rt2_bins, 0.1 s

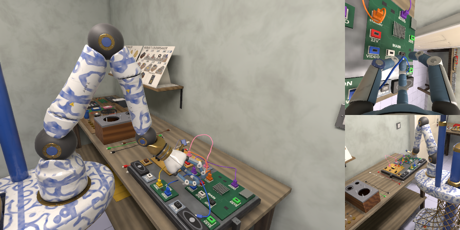R 462 -214 127, 56 -51 -65, -35 -86 37, 11, tips 0 -9 147, 21 12 147, -6 4 146. Base. Camera 17 -637 588, 57 75 -33, 80 -60 2

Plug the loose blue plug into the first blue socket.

0 128 128 128 128 128 128 237 128 128 128 128 128 128 128 128 128 128 128 128
